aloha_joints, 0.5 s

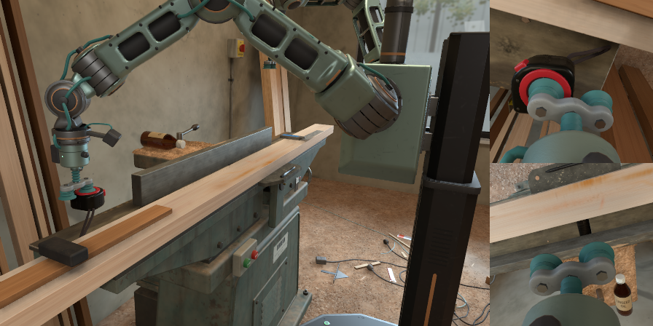R joints 160 18 47 102 66 -60 -19, 451 -173 349, 0 0 -100, 0 100 0, 40. L joints 134 27 -13 79 13 -49 -39, 564 539 104, 1 0 -100, 0 100 0, 0. Torso joints 589. Camera -42 1030 371, 42 -87 -26, -90 -44 3
[2.342, 0.478, -0.226, 1.376, 0.225, -0.853, -0.673, 0.00, 2.784, 0.323, 0.827, 1.787, 1.144, -1.042, -0.324, 1.00, 0.589]

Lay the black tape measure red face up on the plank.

[2.477, 0.440, -0.199, 1.661, 0.296, -0.689, -0.757, 0.00, 2.785, 0.324, 0.826, 1.787, 1.145, -1.043, -0.325, 1.00, 0.588]
